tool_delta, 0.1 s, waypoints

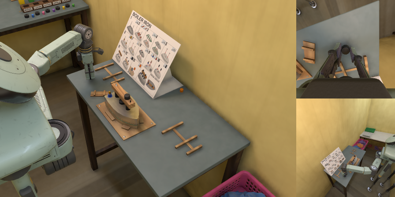R -303 981 1290, 0 100 0, -28 0 96, 25. Base. Camera 1023, 0 67 75, 100 0 0

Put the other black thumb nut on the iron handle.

R490473472500500455496 B500499500
